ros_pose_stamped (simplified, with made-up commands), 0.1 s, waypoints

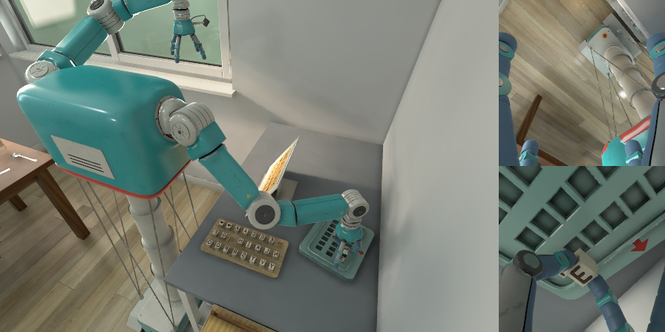R 134 -771 70, -5 -12 -99, -25 -96 13, 19, tips 0 -16 123, 93 0 112, 0 16 124, -92 0 112. L 419 -16 567, 0 0 -100, 0 -100 0, 126, tips 0 73 123, 73 0 123, 0 -73 123, -73 0 123. Base. Camera -476 -656 894, 70 30 -65, 39 -92 0
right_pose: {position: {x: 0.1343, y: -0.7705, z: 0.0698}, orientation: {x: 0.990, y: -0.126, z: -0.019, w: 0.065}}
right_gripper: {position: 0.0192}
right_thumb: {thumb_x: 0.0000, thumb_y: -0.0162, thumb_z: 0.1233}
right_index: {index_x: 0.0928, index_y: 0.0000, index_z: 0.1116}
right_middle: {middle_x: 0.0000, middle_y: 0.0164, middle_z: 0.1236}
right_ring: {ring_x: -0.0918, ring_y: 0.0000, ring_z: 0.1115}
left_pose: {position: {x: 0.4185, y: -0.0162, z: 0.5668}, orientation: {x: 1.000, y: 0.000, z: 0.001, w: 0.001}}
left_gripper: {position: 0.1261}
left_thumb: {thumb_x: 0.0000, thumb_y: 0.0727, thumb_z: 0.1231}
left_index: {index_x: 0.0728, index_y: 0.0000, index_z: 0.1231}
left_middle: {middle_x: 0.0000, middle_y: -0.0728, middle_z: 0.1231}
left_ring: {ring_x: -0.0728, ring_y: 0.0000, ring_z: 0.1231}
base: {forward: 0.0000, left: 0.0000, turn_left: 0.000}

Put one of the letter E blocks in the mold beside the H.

right_pose: {position: {x: 0.1342, y: -0.7709, z: 0.0569}, orientation: {x: 0.989, y: -0.128, z: -0.018, w: 0.067}}
right_gripper: {position: 0.0050}
right_thumb: {thumb_x: 0.0000, thumb_y: -0.0145, thumb_z: 0.1226}
right_index: {index_x: 0.0930, index_y: 0.0000, index_z: 0.1114}
right_middle: {middle_x: 0.0000, middle_y: 0.0135, middle_z: 0.1228}
left_pose: {position: {x: 0.4183, y: -0.0162, z: 0.5668}, orientation: {x: 1.000, y: 0.000, z: 0.000, w: 0.001}}
base: {forward: 0.0001, left: 0.0000, turn_left: 0.000}
